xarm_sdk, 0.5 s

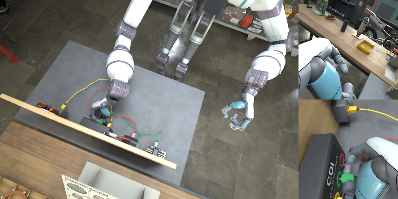R 867 -138 48, 58 35 -74, 2 -91 -41, 2, tips 22 41 132, 36 71 136, 9 56 78. L 574 425 189, 68 -46 -57, -57 -82 0, 12, tips 24 -36 134, 26 -81 135, 8 -54 93. Camera 933 111 935, -33 -9 -94, -48 87 8
right.set_servo_cartesian([867.5, -138.1, 48.3, -150.9, -32.6, -15.3])
right.set_gripper_position(17)
right.move_thumb(22.4, 40.8, 132.5)
right.move_index(36.4, 70.9, 135.6)
right.move_middle(8.8, 56.2, 78.5)
left.set_servo_cartesian([573.8, 424.7, 188.9, -179.5, -55.1, -35.0])
left.set_gripper_position(84)
left.move_thumb(24.1, -35.5, 133.8)
left.move_index(26.1, -81.1, 135.2)
left.move_middle(8.1, -54.1, 93.4)

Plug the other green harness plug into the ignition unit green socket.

right.set_servo_cartesian([870.6, -136.2, 49.3, -152.9, -33.7, -14.8])
right.set_gripper_position(0)
right.move_thumb(27.5, 60.1, 123.1)
right.move_index(30.4, 53.1, 124.0)
right.move_middle(8.8, 56.2, 78.6)
left.set_servo_cartesian([574.5, 424.6, 188.7, -179.6, -55.1, -35.0])
left.move_thumb(24.0, -35.6, 133.8)
left.move_middle(8.1, -53.9, 94.2)
